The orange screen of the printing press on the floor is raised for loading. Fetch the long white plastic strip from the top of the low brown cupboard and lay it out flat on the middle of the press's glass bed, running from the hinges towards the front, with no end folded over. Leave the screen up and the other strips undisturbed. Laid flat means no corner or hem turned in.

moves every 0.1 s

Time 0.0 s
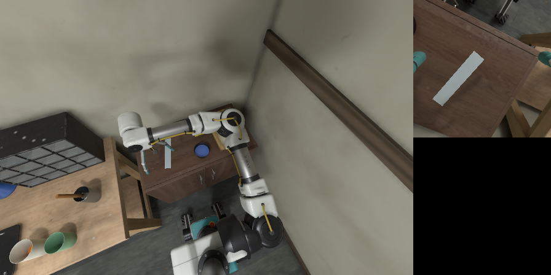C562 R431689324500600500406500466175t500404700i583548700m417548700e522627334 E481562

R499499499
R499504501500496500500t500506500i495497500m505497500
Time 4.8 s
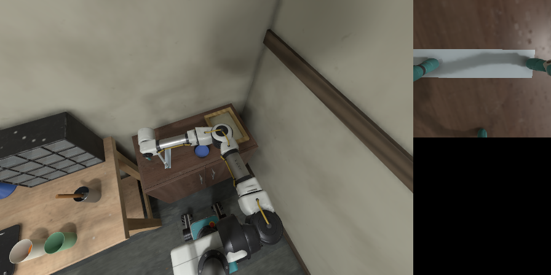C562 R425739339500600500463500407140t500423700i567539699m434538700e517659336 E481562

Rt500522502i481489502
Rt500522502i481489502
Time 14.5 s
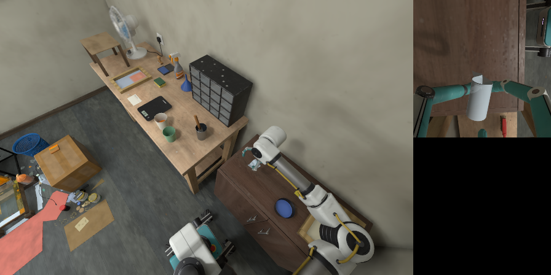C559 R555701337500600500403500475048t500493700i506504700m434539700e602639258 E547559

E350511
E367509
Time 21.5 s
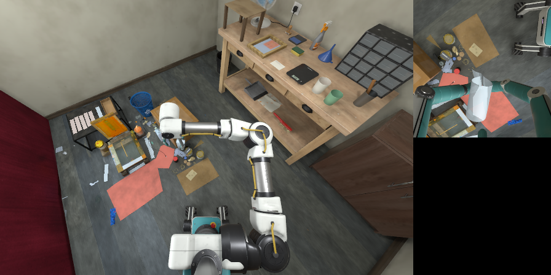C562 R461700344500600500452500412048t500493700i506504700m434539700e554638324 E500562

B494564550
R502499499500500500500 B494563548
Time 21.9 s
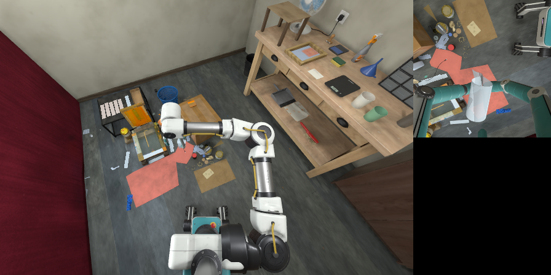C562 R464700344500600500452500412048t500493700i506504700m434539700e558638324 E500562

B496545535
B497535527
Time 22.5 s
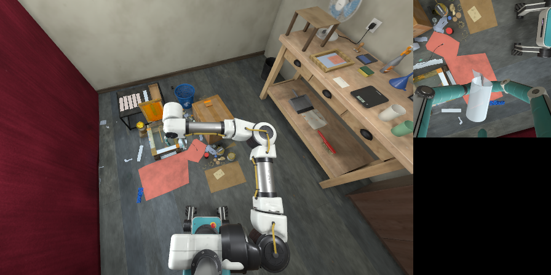C562 R465700345500600500452500412048t500493700i506504700m434539700e556638324 E500562

B520517518
B529527527
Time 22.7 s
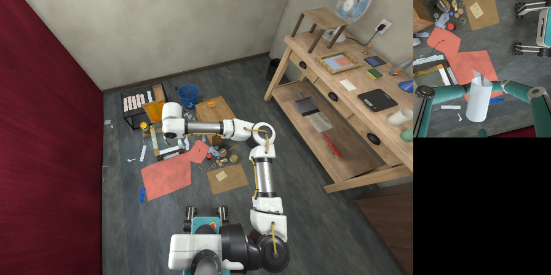C562 R462700345499600500452500412048t500493700i506504700m434539700e552638323 E500562

B537535534
B543539539
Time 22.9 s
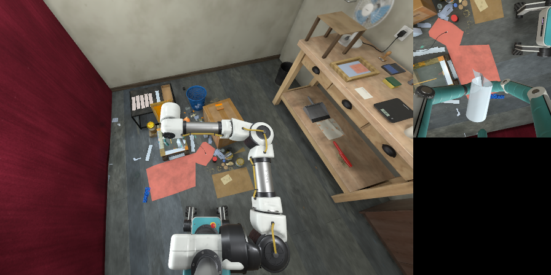C562 R461700345500600500452500412048t500493700i506504700m434539700e552638322 E500562

B546542544
B548543546
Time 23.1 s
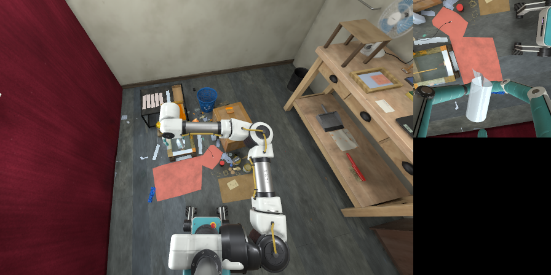C562 R461700344500600500452500412048t500493700i506504700m434539700e553638321 E500562

B548542545
B545539543
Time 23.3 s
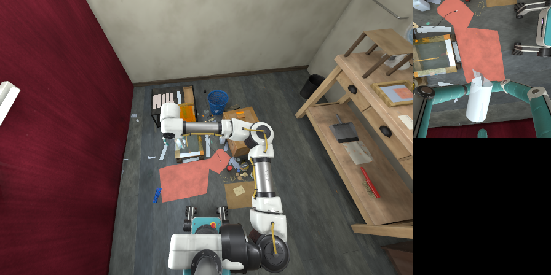C562 R463700344500600500452500412048t500493700i506504700m434539700e555638321 E500562

B541536539
B535531533
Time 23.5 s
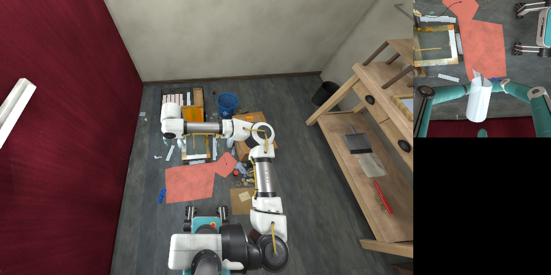C562 R463700344500600500452500412048t500493700i506504700m434539700e556638321 E500562

B527524526
B518516518
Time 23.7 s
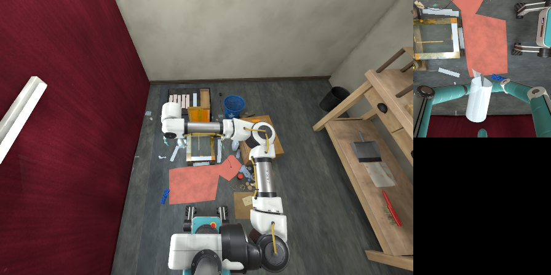C562 R465700344500600500452500412048t500493700i506504700m434539700e556638322 E500562

B509507509
B506501502
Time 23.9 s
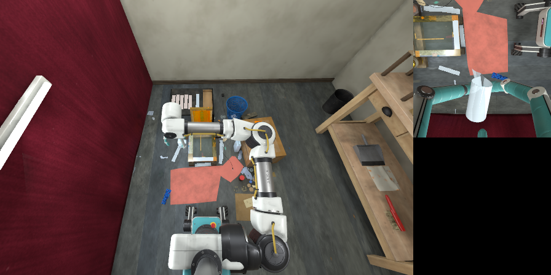C562 R465700344501600500452500412048t500493700i506504700m434539700e556638324 E500562

B513500499
B525501499
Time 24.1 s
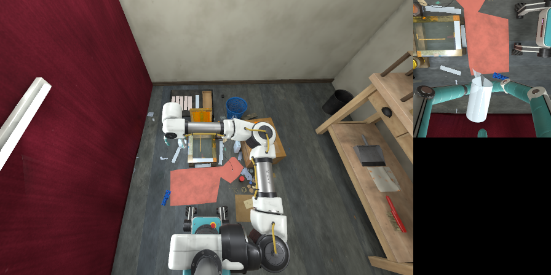C562 R464700345500600501452500412048t500493700i506504700m434539700e553638325 E500562

B537502500
B548503500
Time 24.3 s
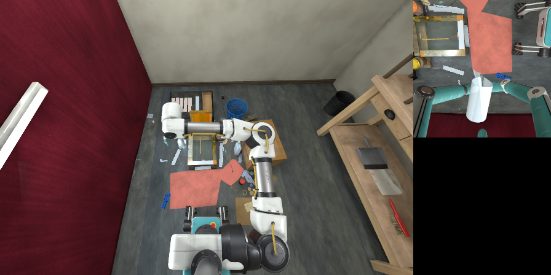C562 R463700345500600500452500412048t500493700i506504700m434539700e552638322 E500562

B556503500
B561503500
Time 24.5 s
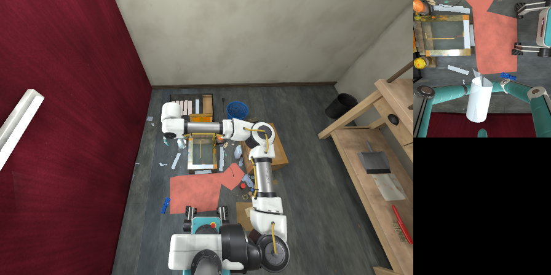C562 R463700345500600500452500412048t500493700i506504700m434539700e553638321 E500562

B565503500
B567502500
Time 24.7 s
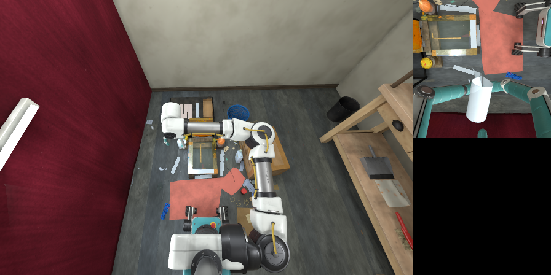C562 R463700345500600500452500412048t500493700i506504700m434539700e553638321 E500562

B566502500
B563502501
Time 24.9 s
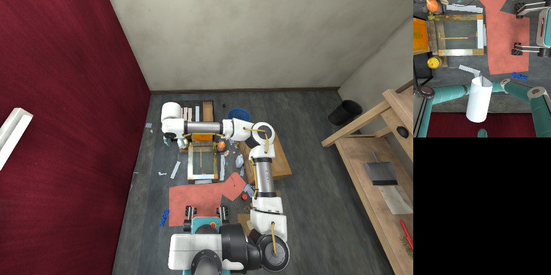C562 R463700344500600500452500412048t500493700i506504700m434539700e553638321 E500562

B557503501
B549502500
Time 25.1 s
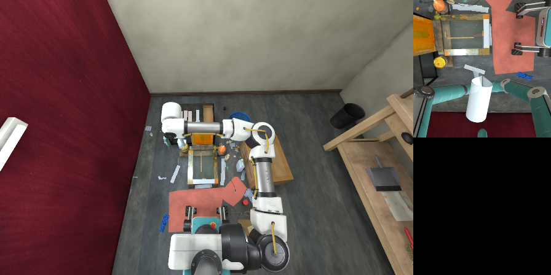C562 R463700344500600500452500412048t500493700i506504700m434539700e553638321 E500562

B540502500
B530501500
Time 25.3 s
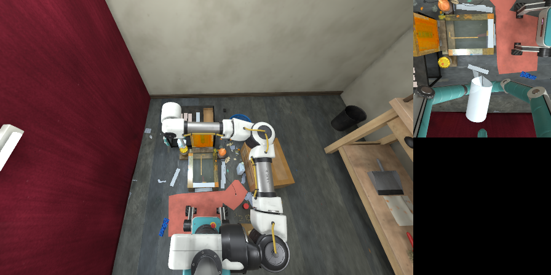C562 R463700344500600500452500412048t500493700i506504700m434539700e553638322 E500562

B518501500
hold
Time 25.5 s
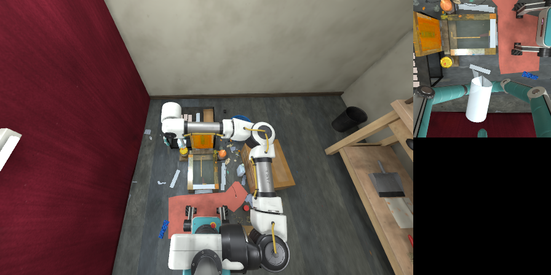C562 R463700344500600500452500412048t500493700i506504700m434539700e553638323 E500562

hold
hold
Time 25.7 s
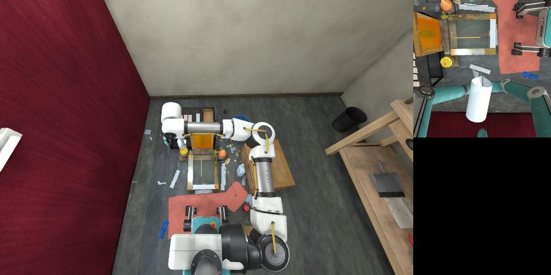C562 R463700344500600500452500412048t500493700i506504700m434539700e553638325 E500562

hold
R499500500
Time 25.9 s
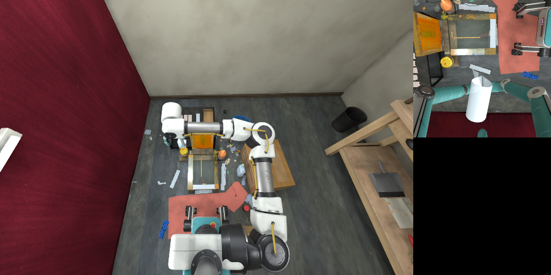C562 R463700344500600500452500412048t500493700i506504700m434539700e553638324 E500562

R499501499
R499505499e499516504
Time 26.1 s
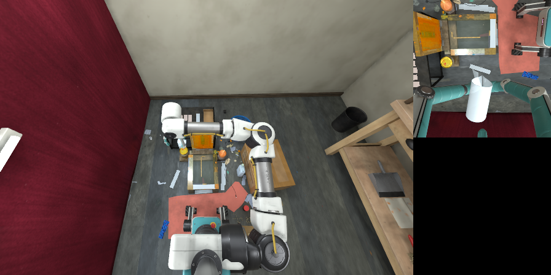C562 R463700344500600500452500412048t500493700i506504700m434539700e553638325 E500562

R499512499e499529507
R499519500e499540510
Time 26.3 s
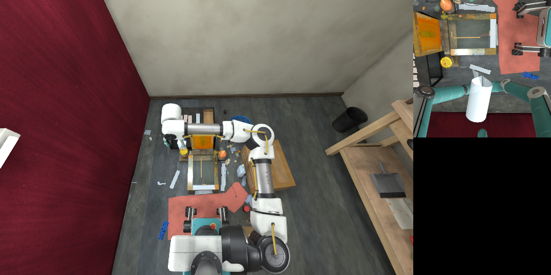C562 R464700342500600500452500412048t500493700i506504700m434539700e553639323 E500562

R499525500499500500500e499546511
R499530499e499549512
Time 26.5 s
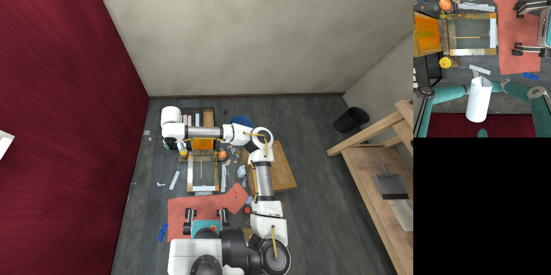C562 R464701338500600500452500412048t500493700i506504700m434539700e552642321 E500562

R499534499e499551513
R499535500e499549513
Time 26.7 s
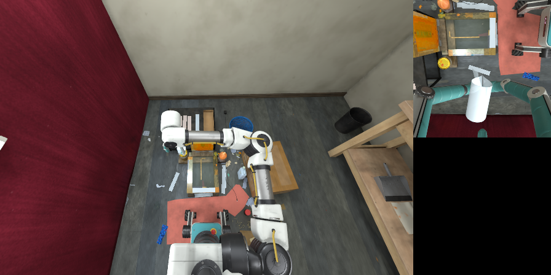C562 R464702333500600499452499412048t500493700i506504700m434539700e552645318 E500562

R499532500e499546513
R499528499e499541513
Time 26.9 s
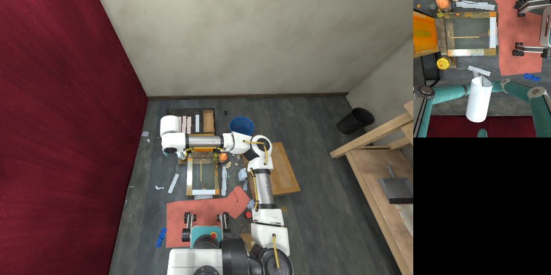C562 R464702328500600499452499412048t500493700i506504700m434539700e552648314 E500562

R499527499e499541513
R499526499e499539513
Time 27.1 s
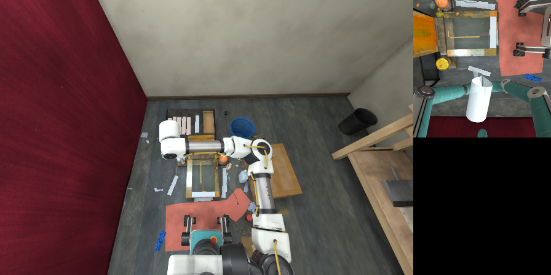C562 R464702322500600499452499412048t500493700i506504700m434539700e552649310 E500562

R499527499499500499500e499539513
R499527499e499539514
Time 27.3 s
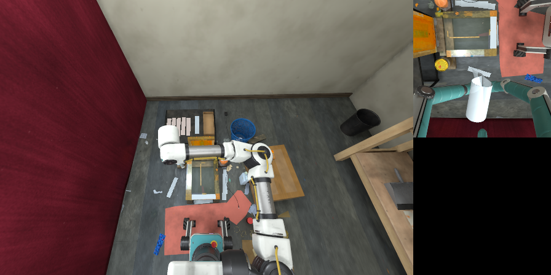C562 R464701315500600499452499412048t500493700i506504700m434539700e552650306 E500562

R499529499e499541515
R499530499e499543515
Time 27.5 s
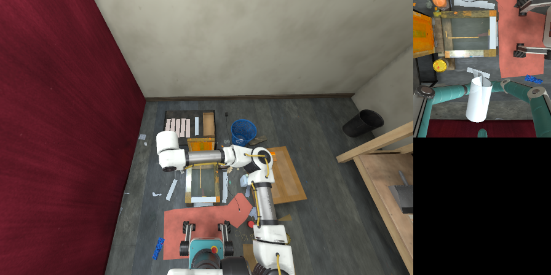C562 R464700308500600498452499412048t500493700i506504700m434539700e552650301 E500562

R499528499e499541515
R499526499500500500500e499539515
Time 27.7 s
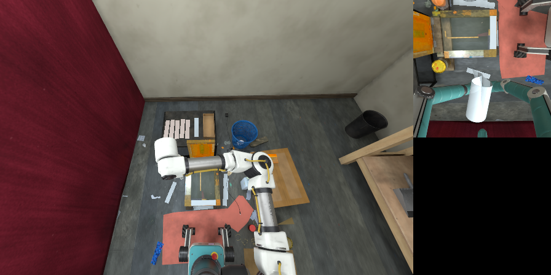C562 R464699301500600498452499412048t500493700i506504700m434539700e552651296 E500562

R499526499e499539515
R499527499e499540515
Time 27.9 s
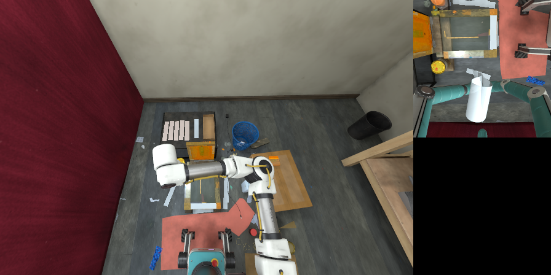C562 R464697294500600498452499412048t500493700i506504700m434539700e551651291 E500562

R499527499e498540515
R499526498e498539515
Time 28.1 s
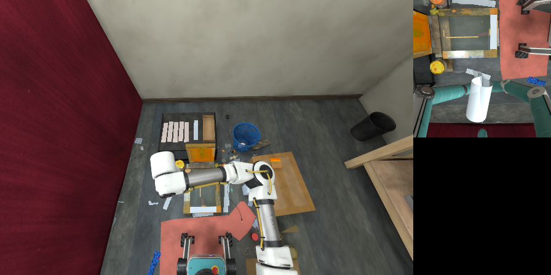C562 R464696286500600498452499412048t500493700i506504700m434539700e551651286 E500562

R499526499e497538515
R499525498e497538515
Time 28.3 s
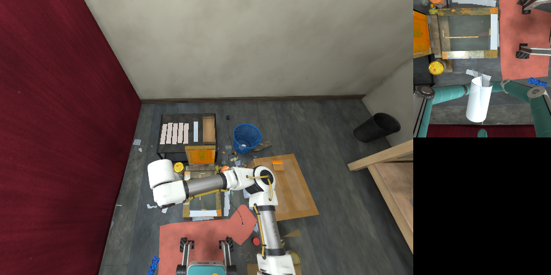C562 R464694278500600499452499412048t500493700i506504700m434539700e551651281 E500562

R499525498e497538515
R500524499e497537515
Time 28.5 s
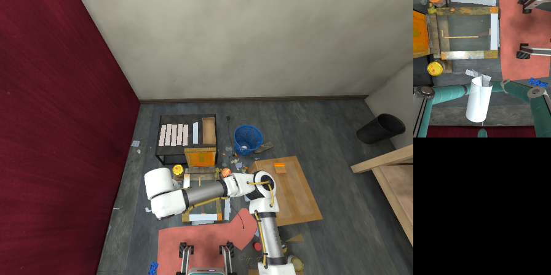C562 R465691271500600499452499412048t500493700i506504700m434539700e550650275 E500562

R500523498501500500500e496536515
R499519498e495534515
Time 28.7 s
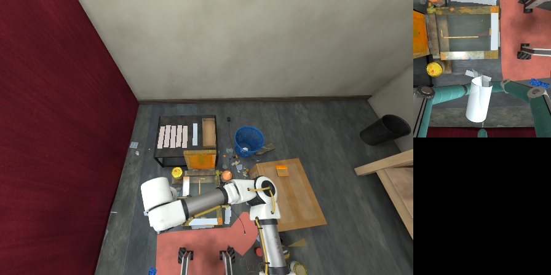C562 R465688263500600499452499412048t500493700i506504700m434539700e549649270 E500562

R499514498e495528514
R499508498501500500500e496518509
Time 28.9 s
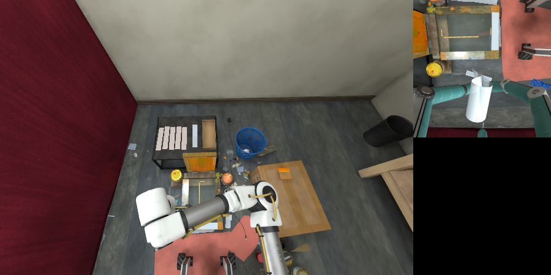C562 R465684255500600499452499412048t500493700i506504700m434539700e549647265 E500562

R499502499
hold
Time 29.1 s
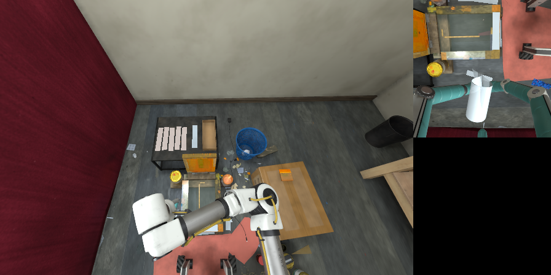C562 R465682253500600500452500412048t500493700i506504700m434539700e548646264 E500562

hold
hold
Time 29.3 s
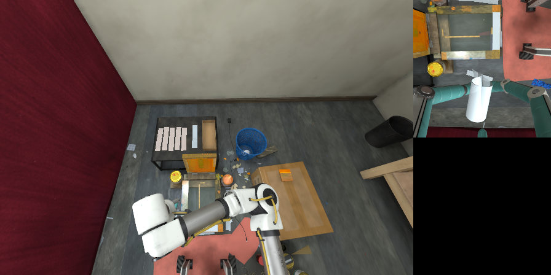C562 R465682253500600500452500412048t500493700i506504700m434539700e548646264 E500562

R507509503e516496501
R515519508501500499500e530487501
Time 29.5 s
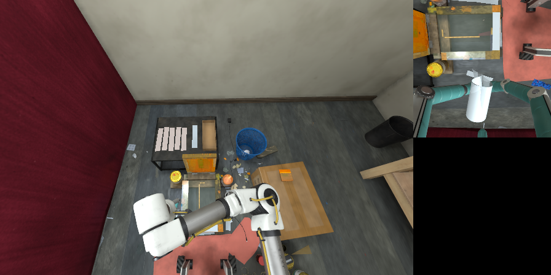C562 R466683254500600500452500412048t500493700i506504700m434539700e549646264 E500562

R526532514502500500500e547480499
R533543519503500500500e556476496
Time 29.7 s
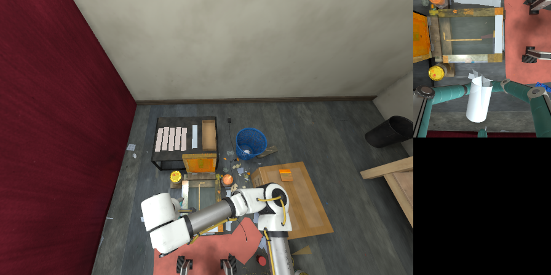C562 R470688256500600501452501412048t500493700i506504700m434539700e555643264 E500562

R537550522503500500500e557485493
R538555524503500500500e551503492
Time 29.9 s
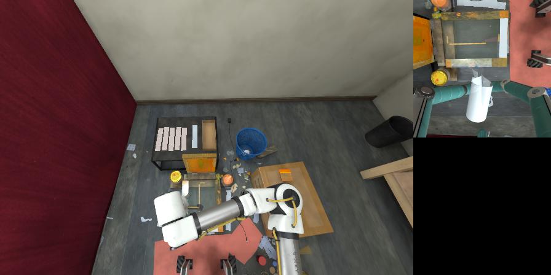C562 R476697261500600503452503412048t500493700i506504700m434539700e564639264 E500562

R536557524503500500500e544521491
R533559523503499500500e539531490
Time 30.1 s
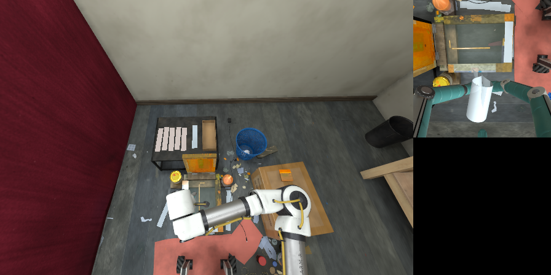C562 R481706264500600505452504412048t500493700i506504700m434539700e571641262 E500562

R530561523504499500500e534535488
R528562522504499500500e530535487
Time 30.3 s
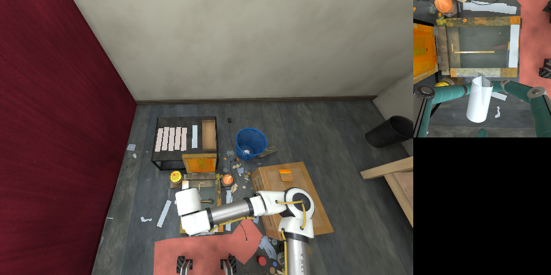C562 R486715269500600506452506412048t500493700i506504700m434539700e576646261 E500562

R525564521504500500500
R522565521504500500500e521542486
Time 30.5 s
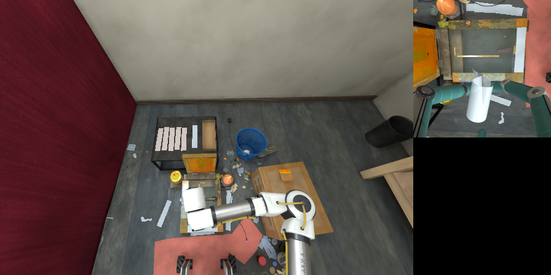C562 R490726273500600508452507412048t500493700i506504700m434539700e580651259 E500562

R519566521504500500500e516544485
R516567520504499500500e512542486
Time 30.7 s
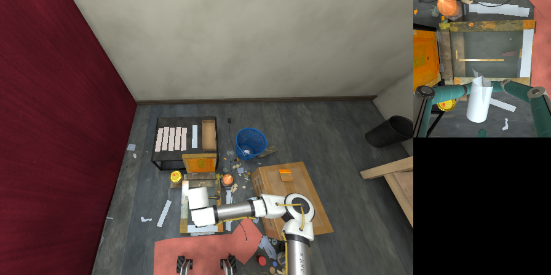C562 R493736276500600510452508412048t500493700i506504700m434539700e583658257 E500562

R513568520505499500500
R510569519505499500500
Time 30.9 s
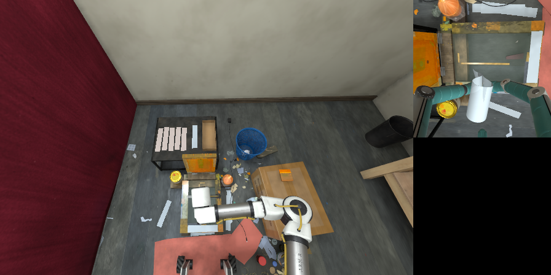C562 R495747279500599512453510412048t500493700i506504700m434539700e584664255 E500562

R506569518505500500500
R503569517505500500500
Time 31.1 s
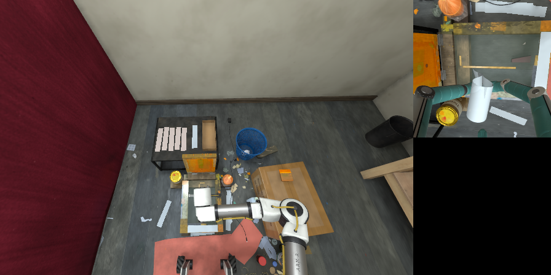C562 R496758283500599514453512413048t500493700i506504700m434539700e584669253 E500562

R499570516505500500500
R495570515505500500500e482534491
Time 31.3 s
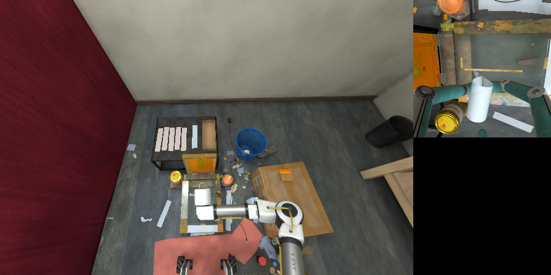C562 R495769285500599516453514413048t500493700i506504700m434539700e583675252 E500562

R491570514505500500500
R486569513505500500500
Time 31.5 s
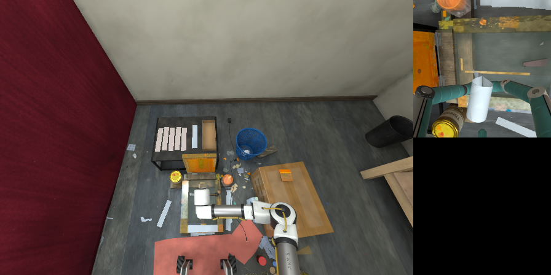C562 R494780288500598518453516413048t500493700i506504700m434539700e579680251 E500562

R483568512505500500500
R480566511505500501500
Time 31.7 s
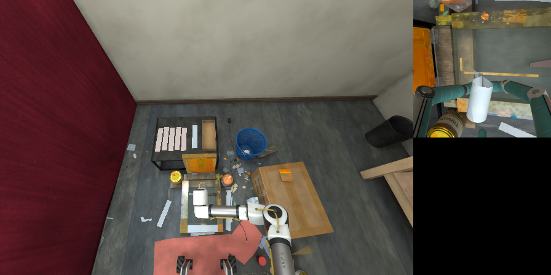C562 R491791290500598520453518414048t500493700i506504700m434539700e574686249 E500562

R481557509
R483546507504499501500
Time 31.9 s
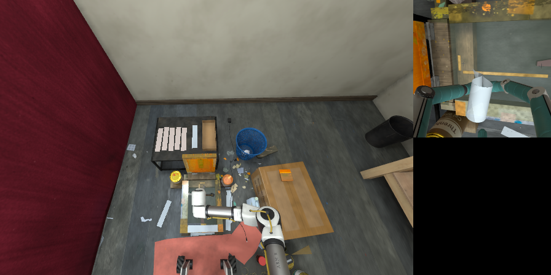C562 R488801292500598522453519414048t500493700i506504700m434539700e568691247 E500562

R488529505
R493515502502500500500
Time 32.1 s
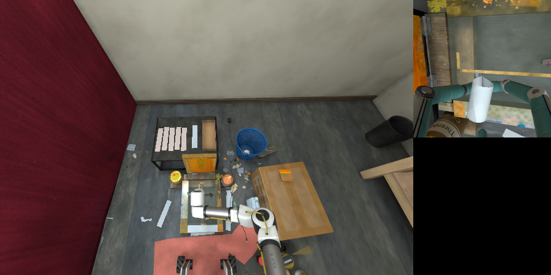C562 R487806293500597523453521414048t500493700i506504700m434539700e564695245 E500562

hold
hold
